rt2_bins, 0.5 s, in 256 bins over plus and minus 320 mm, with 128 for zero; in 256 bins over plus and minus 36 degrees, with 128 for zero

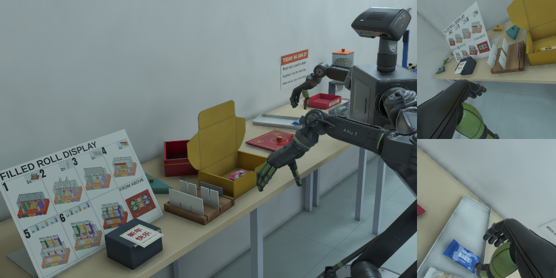R 183 -682 97, 1 1 -100, 78 -62 1, 47, tips 15 16 125, 21 78 125, 4 78 125, -12 78 122, -27 81 110. L 438 328 148, 0 -1 -100, -100 -1 0, 96, tips 15 12 123, 21 -106 124, 4 -106 125, -13 -107 122, -28 -104 102. Base. Camera 623 1549 740, 2 -94 -34, -100 0 -5

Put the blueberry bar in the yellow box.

0 126 124 127 128 128 128 129 128 128 128 128 128 128 128 128 128 128 128 128 128 128 128 128 128 128 128 128 128 0 128 128 128 128 128 128 128 128 128 128 128 128 128 128 128 128 128 128
